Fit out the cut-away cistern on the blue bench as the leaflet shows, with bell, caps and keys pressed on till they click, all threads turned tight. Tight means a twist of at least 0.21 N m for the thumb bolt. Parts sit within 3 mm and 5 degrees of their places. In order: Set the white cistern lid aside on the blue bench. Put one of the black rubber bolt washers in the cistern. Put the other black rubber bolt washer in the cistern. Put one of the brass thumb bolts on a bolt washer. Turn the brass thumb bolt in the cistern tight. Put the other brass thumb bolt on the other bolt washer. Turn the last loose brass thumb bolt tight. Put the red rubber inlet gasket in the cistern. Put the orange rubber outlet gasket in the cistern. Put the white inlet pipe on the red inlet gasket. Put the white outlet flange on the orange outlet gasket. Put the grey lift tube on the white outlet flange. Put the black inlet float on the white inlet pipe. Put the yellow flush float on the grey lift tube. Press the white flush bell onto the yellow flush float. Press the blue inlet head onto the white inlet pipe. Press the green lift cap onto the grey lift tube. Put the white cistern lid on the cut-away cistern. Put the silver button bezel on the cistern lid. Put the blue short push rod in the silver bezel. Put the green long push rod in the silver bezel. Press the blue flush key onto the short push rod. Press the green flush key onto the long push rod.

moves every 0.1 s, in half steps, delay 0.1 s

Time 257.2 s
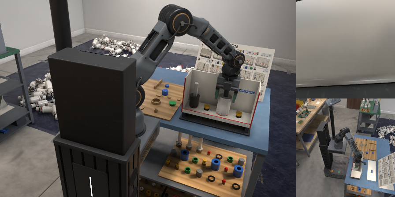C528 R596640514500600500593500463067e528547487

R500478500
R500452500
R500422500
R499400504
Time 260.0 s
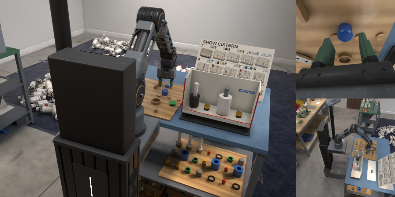C528 R532660580500600500596499471051e507555520

R500500500
hold
R500502500
R500516500499498502500
R500534500
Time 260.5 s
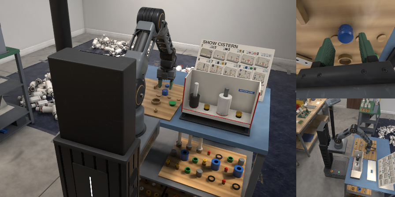C528 R532661580500600500596500472051e507555520

R502544501
R500540500
R500524500
hold
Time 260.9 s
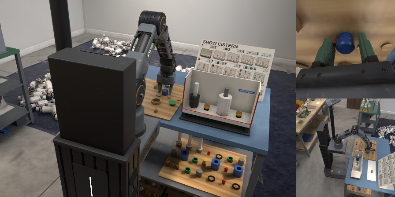C528 R532669580499600499596500472051e509559524

hold
R500500500500500500472
hold
hold
hold
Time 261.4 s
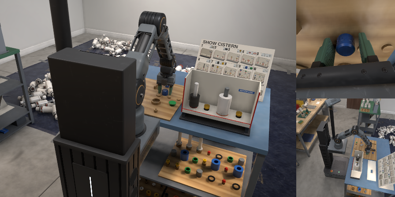C528 R532669580499600500596500472047e509560524

hold
hold
hold
hold
R500476500
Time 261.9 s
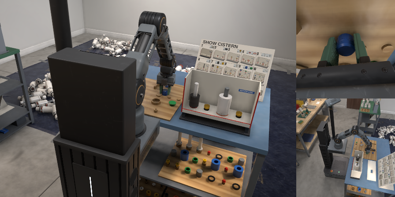C528 R532669580499600500596500472033e509560524

R501452496500498500500
R505428476500488500500
R508416452500476500500
R512408439500468500500
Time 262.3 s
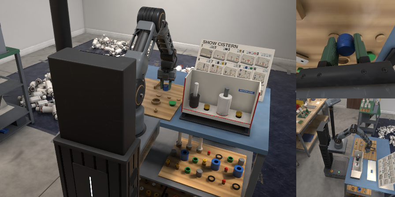C528 R532658577500600500598500478033e507555520

R512410437500466500500
R513410435498466499500
R512410433498466499500
R512410433498466499500
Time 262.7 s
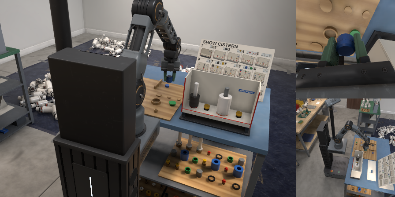C528 R535639564500600500600500502033e503543503

R513410435498466499500
R515412436498466501500
R519414435498464501500
R529428438498464499500
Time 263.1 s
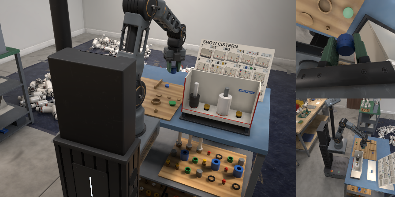C528 R538620551500600500596500527033e497536487

R540446443500462500500
R548464452500462500500
R549480460498462499500
R554490464498462499500
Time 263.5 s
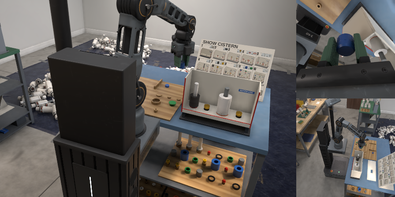C528 R546610539500600501586500551033e493534478

R560498466500462500500
R558506467500462500500
R550514473500464500500
R542530479498474499500
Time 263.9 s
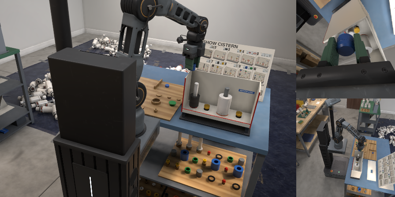C528 R558610532500600500568500573033e496534479

R534546483500484500500
R520552489500492500500
R508546494
R502528499
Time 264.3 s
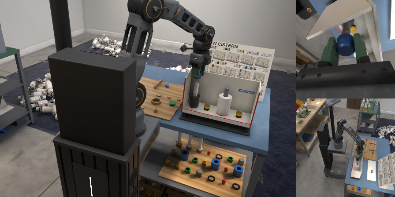C528 R564619529500600500560500580033e502535481

hold
hold
hold
hold
hold
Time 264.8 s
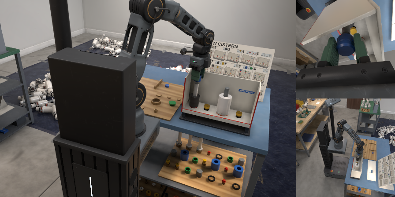C528 R564622529500600500560500580033e503536482

R500504500
R499508502
R499512502
R501512502
R502512501501500498500
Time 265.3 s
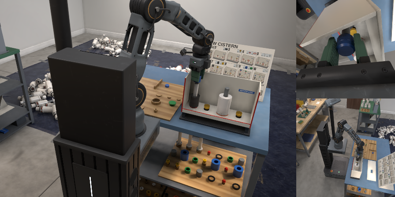C528 R564623529500600500560500580033e503536483

R500510500
R498510499
R500512500
R500512500
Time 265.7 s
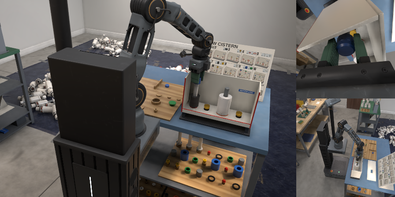C528 R564625529501600500560499580033e504536483

R500512500
R500512500
R500514500
R500514500
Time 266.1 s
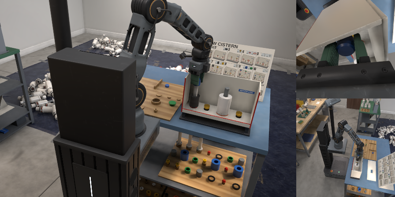C528 R564628529501600500560499580033e505536484

R500514500
R500516500
R500520500
R500522500
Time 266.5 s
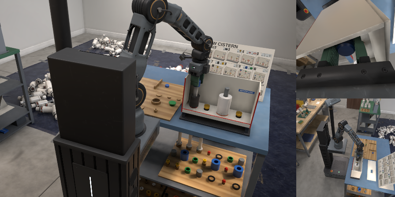C528 R564629530501600501560499580033e505537484

R500524500
R498524499
R502500501500500500500
R500500500
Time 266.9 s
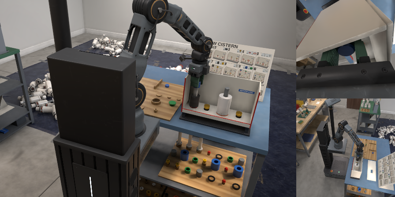C528 R564630529501600501560499580033e506537485

hold
hold
hold
hold
R500502500499500502510
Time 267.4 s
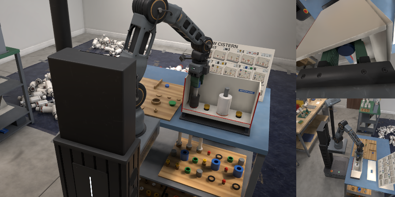C528 R564630530501600501560499580033e506537484

R500502500499500502509
hold
hold
hold
